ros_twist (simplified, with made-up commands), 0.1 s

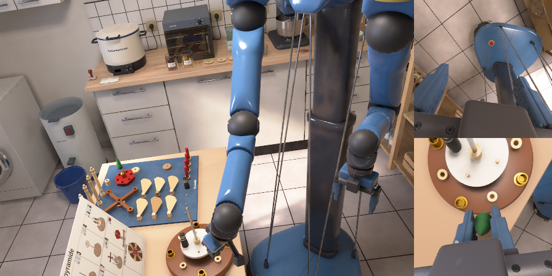R 570 -37 133, -6 -37 -93, -99 15 0, 24. L 221 236 190, 0 0 -100, 0 -100 0, 94. Base. Camera 1005 470 1008, -56 -60 -57, -65 75 -14

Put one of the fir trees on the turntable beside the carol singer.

right_twist: {linear: {x: 0.020, y: -0.177, z: -0.076}, angular: {x: -0.06, y: 0.03, z: -0.14}}
right_gripper: {position: 0.000}
left_twist: {linear: {x: 0.000, y: 0.000, z: 0.000}, angular: {x: 0.00, y: 0.00, z: 0.00}}
left_gripper: {position: 0.094}
cmd_vel: {linear: {x: 0.000, y: 0.000}, angular: {z: 0.00}}
